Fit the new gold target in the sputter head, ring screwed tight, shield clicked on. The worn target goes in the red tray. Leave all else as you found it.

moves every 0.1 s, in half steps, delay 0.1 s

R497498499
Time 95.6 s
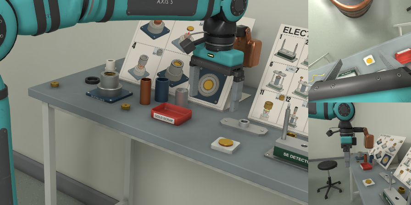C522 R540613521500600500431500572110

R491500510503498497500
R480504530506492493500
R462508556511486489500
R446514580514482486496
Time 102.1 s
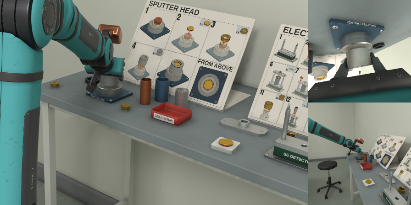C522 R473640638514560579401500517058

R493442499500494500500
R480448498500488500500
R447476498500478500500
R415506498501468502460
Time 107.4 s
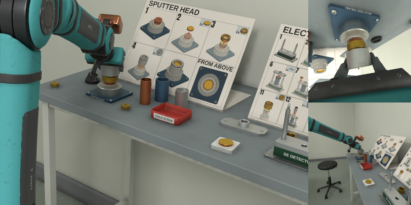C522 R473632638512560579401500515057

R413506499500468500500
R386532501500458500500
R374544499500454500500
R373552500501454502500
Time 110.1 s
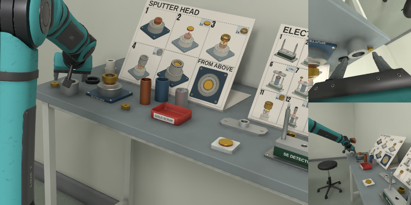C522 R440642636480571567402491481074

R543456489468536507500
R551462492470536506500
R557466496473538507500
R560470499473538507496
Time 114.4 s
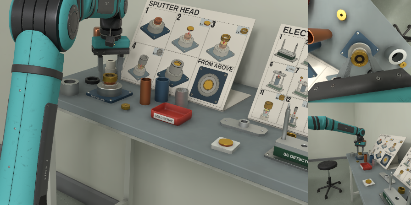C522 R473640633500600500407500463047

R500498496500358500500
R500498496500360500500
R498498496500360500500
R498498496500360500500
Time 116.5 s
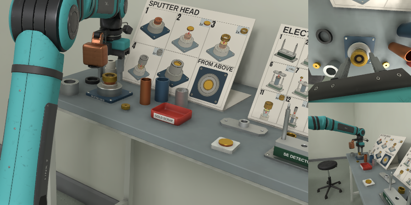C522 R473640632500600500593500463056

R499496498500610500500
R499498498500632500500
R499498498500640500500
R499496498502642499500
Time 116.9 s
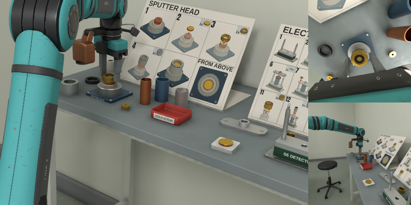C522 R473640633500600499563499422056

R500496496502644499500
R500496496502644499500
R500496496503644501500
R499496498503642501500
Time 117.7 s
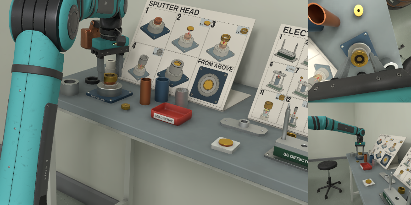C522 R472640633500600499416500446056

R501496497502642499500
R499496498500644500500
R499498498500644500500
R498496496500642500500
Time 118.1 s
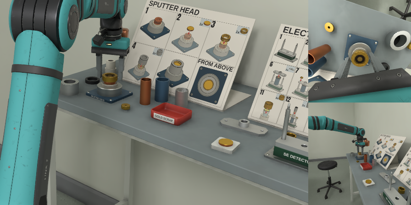C522 R473640633500600500403500526056

R498496496500642500500
R498496496500642500500
R501498497499642498500
R501498497499642498500
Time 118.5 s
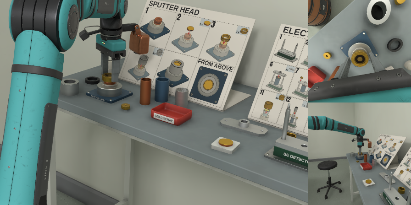C522 R472640632499600500455500589056

R499498498500642500500
R499496498500644500500
R499496498500644500500
R501496497500644500500
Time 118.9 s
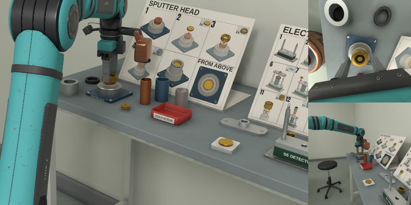C522 R472640632500600500536500593056

R499498498500642500500
R501496497500642500500
R499496498500618500500
R501496497500574500500
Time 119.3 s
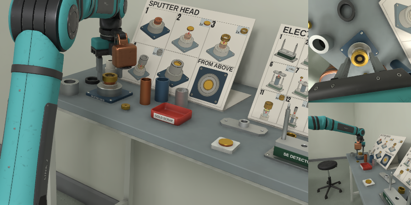C522 R472640633500600500593500536056

hold
hold
R499498498501500502460
R499498498500500500460
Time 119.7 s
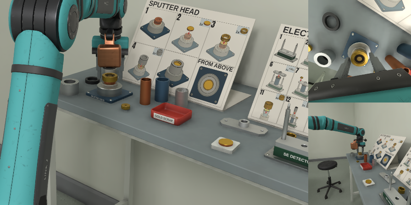C522 R473640633500600500600500504056

R499498498500500500460
R499498498500500500490
R499498498500474500490
R501498497500430500490
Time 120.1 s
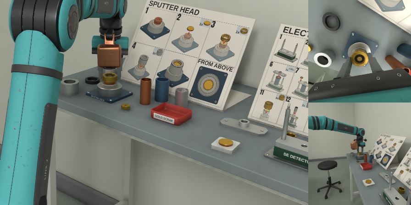C522 R473640633500600500600500504047

R501498497500388500500
R501498497500366500500
R499498498500360500500
R499498498500358500500
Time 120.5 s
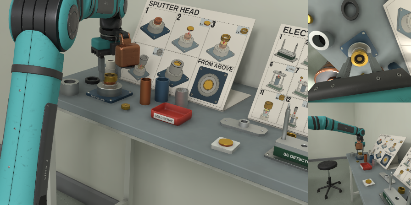C522 R473640633500600500579500562047

R498498496500358500500
R498498496500358500500
R498498496500358500500
R498498496500356500500
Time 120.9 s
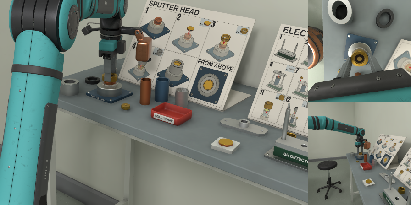C522 R473640633500600500507500600047

R498498496500356500500
R498498496500356500500
R498498496500358500500
R500498496500358500500
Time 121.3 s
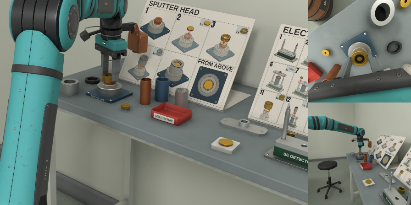C522 R473640633500600500431500572047

R500498496500358500500
R500498496500356500500
R500498496500356500500
R500498496500358500500
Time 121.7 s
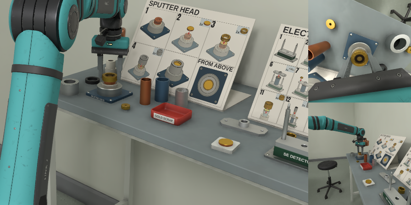C522 R472640633500600500400500496047

R500498496500358500500
R500498496500358500500
R500498496499356498500
R500498496499356498500
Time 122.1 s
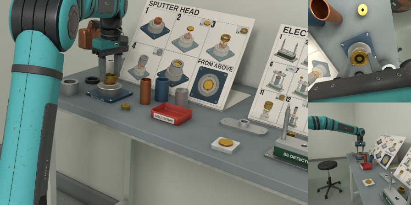C522 R472640633499600500436500424047

R500498496500358500500
R500498496500358500500
R500498496500358500500
R500498496500356500500
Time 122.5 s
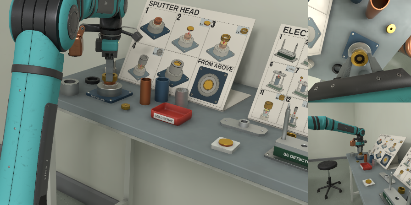C522 R472640633500600500514500401047

R501498497500356500500
R501498497500358500500
R501498497500382500500
R501498497500426500500
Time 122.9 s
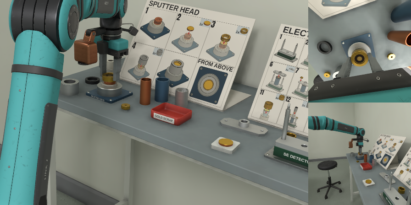C522 R472640633500600499583500444047

hold
hold
hold
hold
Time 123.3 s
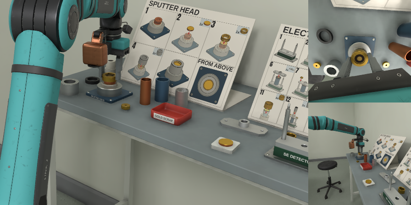C522 R472640633500600499593500464047

R501498497500500500510
R501498497500500500509
hold
hold
R498496496502508499500
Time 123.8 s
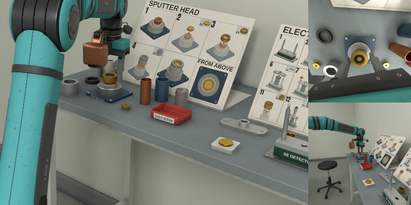C522 R473640633500600499593500464057

R499498498502548499500
R499498498500592500500
R499498498500626500500
R501496497500638500500
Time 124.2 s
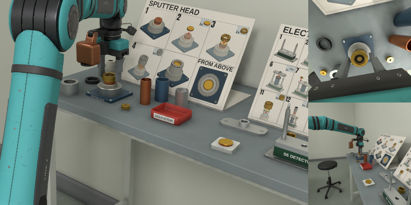C522 R472640633500600500577500436056

R500496496502642499500
R500496496503642501500
R499496498503642501500
R499496498501642502500
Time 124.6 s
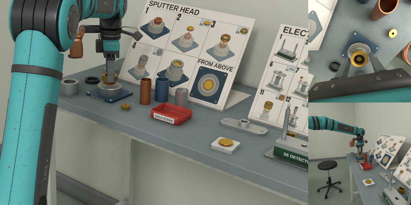C522 R473640632500600500505500400056

R499496498500644500500
R501498497500644500500
R501496497500642500500
R501496497502642499500
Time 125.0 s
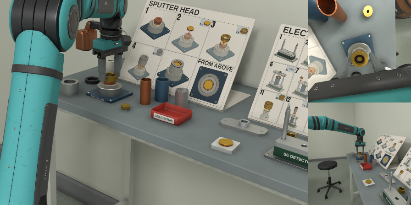C522 R473640633500600500429500430056

R499496498502642499500
R498496496502642499500
R498498496500642500500
R500498496500644500500
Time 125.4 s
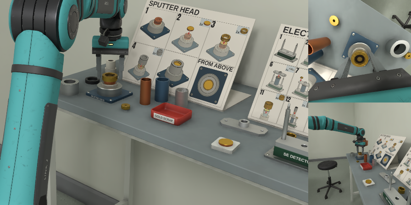C522 R473640633500600500400500505056

R499498498500644500500
R499496498500644500500
R499496498500642500500
R501496497500642500500
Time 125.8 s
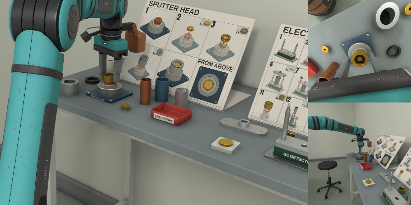C522 R472640633500600500438500578056

R501498497500642500500
R499496498500642500500
R499496498500642500500
R499496498500642500500
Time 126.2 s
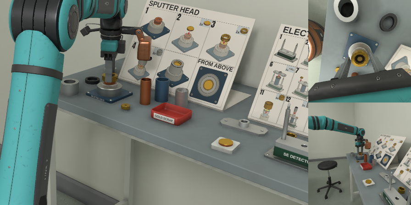C522 R473640633500600500516500599056

R501498497500642500500
R501498497498644501500
R498498496498644501500
R499496498498636501500
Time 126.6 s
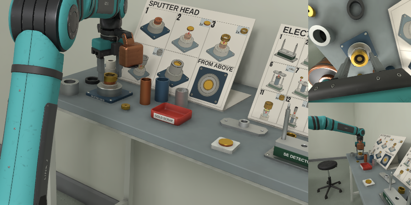C522 R473640633500600500584500554056

R499496498500596500500
hold
hold
R500496496500504500460
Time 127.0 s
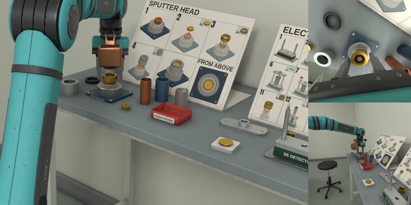C522 R472640633500600500600500505056

R500496496500500500460
R501496497500500500460
R501496497500500500490
R501496497500492500490
R501496497500454500490
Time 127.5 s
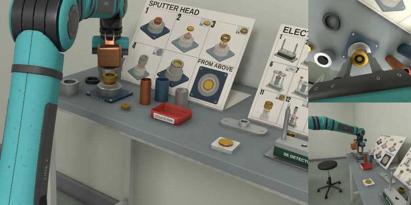C522 R473640633500600500600500504047

R499496498500408500500
R499496498500374500500
R498496496500362500500
R498496496500358500500
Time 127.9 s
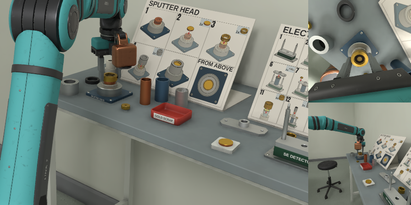C522 R473640633500600500585500553047

R500496496500358500500
R500496496500358500500
R500498496500358500500
R500498496500356500500
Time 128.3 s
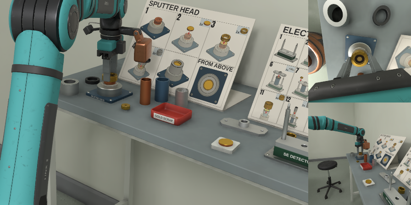C522 R473640633500600500518500598047

R498498496500356500500
R498498496500356500500
R498498496500358500500
R500498496500358500500
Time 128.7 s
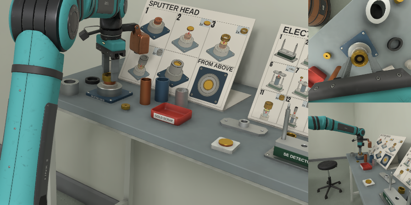C522 R473640633500600500438500579047

R500498496500358500500
R500498496500358500500
R500498496500356500500
R500498496500356500500
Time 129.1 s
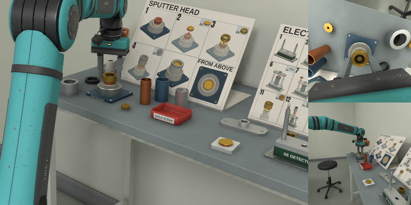C522 R473640633500600500400500507047

R500498496500356500500
R500498496500358500500
R500498496500358500500
R500498496500358500500
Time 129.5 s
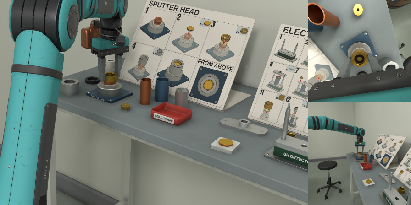C522 R472640633500600500428500431047

R500498496500358500500
R500498496499358498500
R500498496499356498500
R500498496500356500500
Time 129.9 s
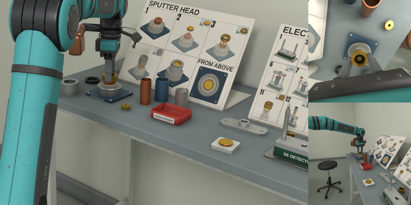C522 R472640633500600500503500400047

R500498496500356500500
R500498496500358500500
R501498497500366500500
R501498497500404500500
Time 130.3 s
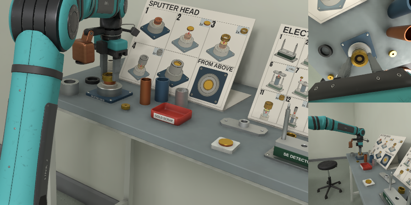C522 R472640633500600500576500436047

R501498497500448500500
hold
hold
hold
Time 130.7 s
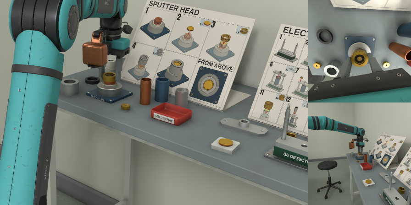C522 R472640633500600500593500463047

hold
R501498497500500500510
R501498497500500500509
hold
R498496496
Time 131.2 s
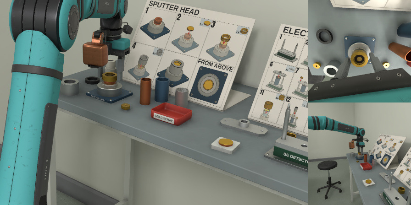C522 R473640633500600500593500463056

R498496496500524500500
R498496496500568500500
R499498498500608500500
R499498498502632499500
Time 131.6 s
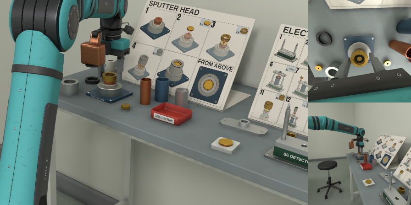C522 R473640632500600499587500451056

R501498497502640499500
R501496497500640500500
R501496497500640500500
R499496498500640500500
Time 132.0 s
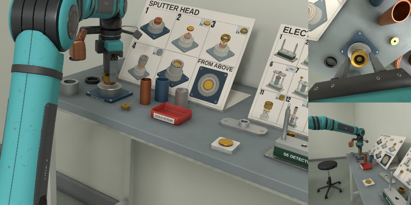C522 R473640632500600500527500404056

R499496498502642499500
R498496496502642499500
R500496496502640499500
R501496497502640499500
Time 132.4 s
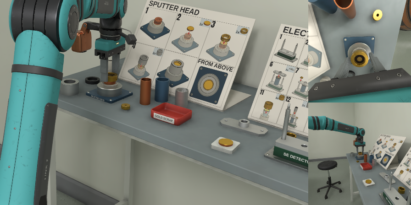C522 R472640633500600500447500415056

R501496497502640499500
R499498498500640500500
R499498498501640502500
R499498498500640500500
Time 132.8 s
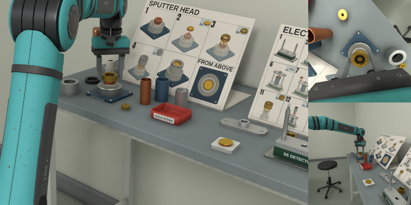C522 R473640633500600500402500481056

R501496497502640499500
R498496496502640499500
R498496496500640500500
R498496496500642500500
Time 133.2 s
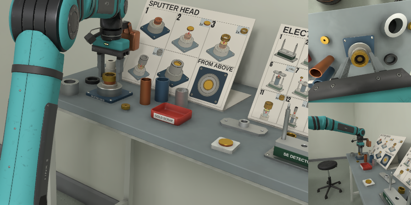C522 R473640633500600500419500559056

R501498497500642500500
R501498497499640498500
R499496498500640500500
R499496498500640500500
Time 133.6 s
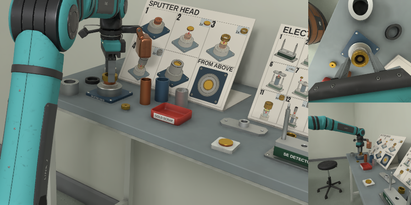C522 R473640632500600500489500599056

R499496498500640500500
R501496497500640500500
R499498498498640501500
R499498498500642500500
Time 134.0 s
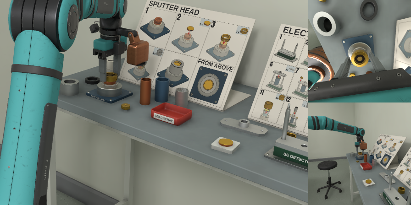C522 R473640632500600500565500576056

R499498498500616500500
R501496497500572500500
hold
hold
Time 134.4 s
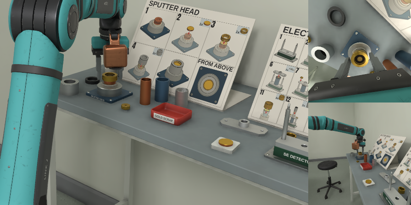C522 R472640633501600500599500517056

R499496498500502500460
R499496498500500500460
R499496498500500500460
R501496497500500500490
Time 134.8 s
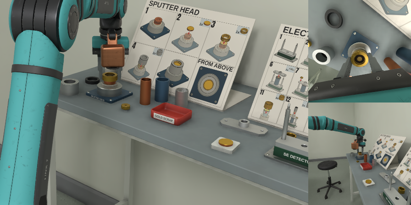C522 R473640633500600500599500513047

R501496497500476500490
R501496497501436502490
R499496498501396502500
R499496498500376500500
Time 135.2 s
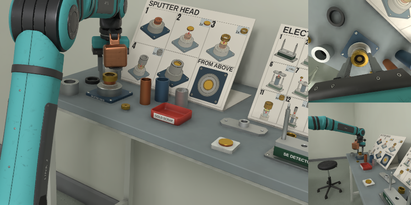C522 R473640633500600500597500525047

R498496496500370500500
R498498496500368500500
R498498496500368500500
R498498496500368500500
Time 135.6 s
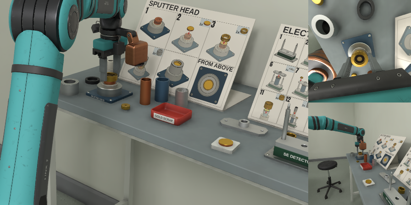C522 R473640633500600500554500584047

R498498496500368500500
R500498496500366500500
R500498496500366500500
R500498496500366500500
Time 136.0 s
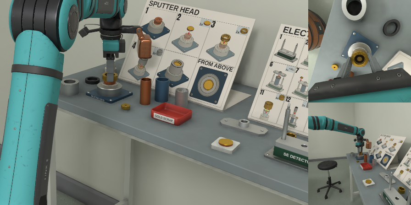C522 R473640633500600500480500598047

R498498496500368500500
R498498496500368500500
R498498496500368500500
R500498496500368500500
